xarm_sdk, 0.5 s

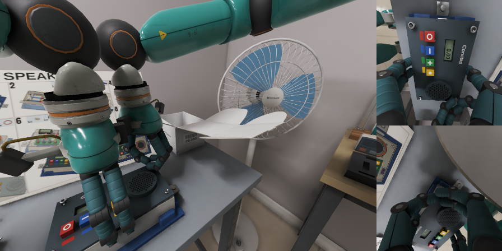R 402 -178 59, -1 -8 -100, -90 -43 4, 0, tips 0 -8 131, 12 1 129, -12 8 132. L 371 -89 55, -1 -2 -100, 98 -18 0, 97, tips 0 58 145, 12 -56 146, -12 -56 146. Base. Head -46 22. Camera 172 -67 254, 64 -67 -37, -72 -69 0
right.set_servo_cartesian([402.5, -178.3, 59.3, 177.4, -3.8, -64.5])
right.set_gripper_position(0)
right.move_thumb(0.0, -7.8, 131.2)
right.move_index(11.5, 0.7, 129.1)
right.move_middle(-11.5, 8.1, 132.2)
left.set_servo_cartesian([370.6, -88.5, 54.7, -179.8, 1.3, 79.6])
left.set_gripper_position(654)
left.move_thumb(0.0, 58.2, 145.2)
left.move_index(11.5, -55.8, 146.2)
left.move_middle(-11.5, -55.8, 146.2)
base.move(0.0, 0.0, 0.0)
head.move(-46.1, 21.9)

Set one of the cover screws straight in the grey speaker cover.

right.set_servo_cartesian([403.8, -170.0, 60.9, 178.9, -2.1, -64.5])
right.move_thumb(0.0, 3.8, 121.6)
right.move_index(11.5, -4.9, 125.6)
right.move_middle(-11.5, -4.7, 124.2)
left.set_servo_cartesian([369.7, -89.0, 43.2, -179.2, 1.3, 79.6])
left.set_gripper_position(554)
left.move_thumb(0.0, 12.9, 139.3)
left.move_index(11.5, -19.3, 143.6)
left.move_middle(-11.5, -20.5, 144.3)
base.move(-0.1, 0.0, 0.0)
